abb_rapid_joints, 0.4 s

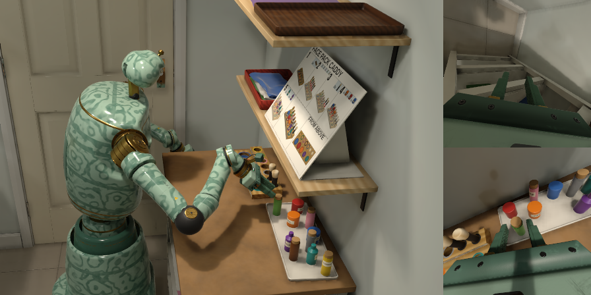R joints 67 51 -49 124 60 -108 -80, 616 -276 889, 77 -15 -61, -21 -98 -2, 39. L joints -11 54 -14 127 28 -63 -24, 410 333 623, 57 0 -82, 82 0 57, 35. Torso joints 173. Base. Camera 154 -1751 1896, 16 86 -48, 99 -16 4
T_ROB_R: MoveAbsJ [67.2,51.2,-48.9,124.2,59.8,-108.2,-79.5], vmax, fine, tool0;
T_ROB_R: g_MoveTo 38.9;
T_ROB_L: MoveAbsJ [-10.7,54.1,-14.1,127.4,28.1,-63.5,-24.4], vmax, fine, tool0;
T_ROB_L: g_MoveTo 35.0;
Set_torso [173.4];
Set_base [0.0,0.0,0.0];

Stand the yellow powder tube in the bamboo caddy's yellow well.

T_ROB_R: MoveAbsJ [67.1,59.9,-44.6,116.4,65.2,-101.3,-85.3], vmax, fine, tool0;
T_ROB_L: MoveAbsJ [-10.6,54.1,-14.1,127.3,28.1,-63.6,-24.4], vmax, fine, tool0;
Set_base [0.0,0.1,0.0];
